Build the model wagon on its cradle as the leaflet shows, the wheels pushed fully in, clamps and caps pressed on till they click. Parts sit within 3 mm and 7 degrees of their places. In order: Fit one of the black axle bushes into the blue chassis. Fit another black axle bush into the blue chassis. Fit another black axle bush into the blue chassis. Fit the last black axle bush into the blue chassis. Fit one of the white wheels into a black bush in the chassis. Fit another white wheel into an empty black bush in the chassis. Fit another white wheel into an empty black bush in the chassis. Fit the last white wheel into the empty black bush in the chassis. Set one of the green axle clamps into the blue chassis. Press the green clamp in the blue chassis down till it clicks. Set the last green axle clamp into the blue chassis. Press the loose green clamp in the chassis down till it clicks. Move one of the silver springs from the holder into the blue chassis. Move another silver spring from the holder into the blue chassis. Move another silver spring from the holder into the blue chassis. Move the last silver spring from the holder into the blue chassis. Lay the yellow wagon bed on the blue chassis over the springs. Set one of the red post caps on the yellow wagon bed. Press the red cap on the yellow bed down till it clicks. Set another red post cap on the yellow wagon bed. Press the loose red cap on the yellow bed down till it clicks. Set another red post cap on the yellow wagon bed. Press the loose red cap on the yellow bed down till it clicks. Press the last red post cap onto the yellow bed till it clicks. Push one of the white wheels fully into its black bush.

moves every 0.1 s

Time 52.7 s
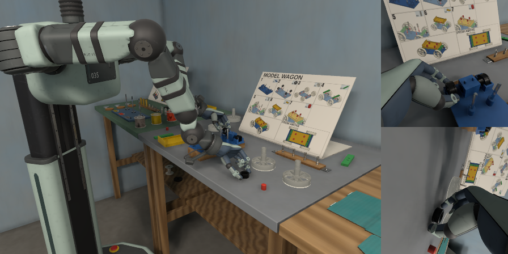C516 R539588428553570452567499574024t512514605i513564605m505537562r491534555e475491403 L533575501538573443417500445014t513481604i513445606m506463557r492465551e480497566

hold
Ri499500500 L499500499
L499500499499501499500
Rt502500499 L499501500
L498503500500500500500
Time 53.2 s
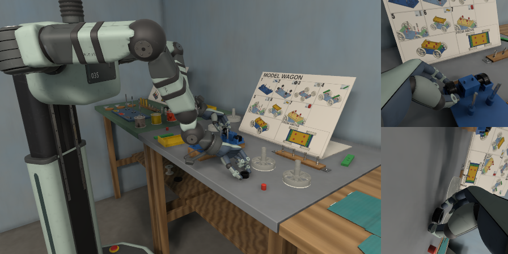C516 R538588428553570452567500574024t512514604i512565605m505537562r491534555e475491403 L533576501538572442416500445014t513481604i513445606m506463557r492465551e480498566

Ri501500500
Rt502500500 L499500499
hold
hold
Rt500503501i500496500 Lt500497500i500503500
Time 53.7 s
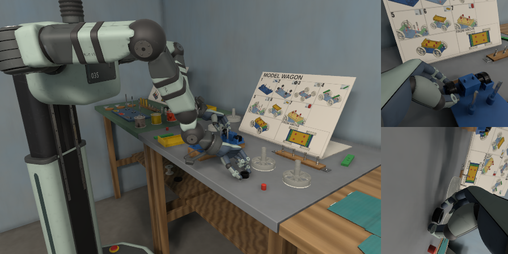C516 R539588428553570452567499574025t513514604i513565605m505537562r491534555e475491403 L533577501538572442416500445014t513481604i513445606m506463557r492465551e481498565

R499500500t500504501i500495500 Lt500499500i500501500
Ri500495500 Lt500501500i500499500
Rt501505500i500495500
Rt501505500i500495500 Lt500501500i500499500
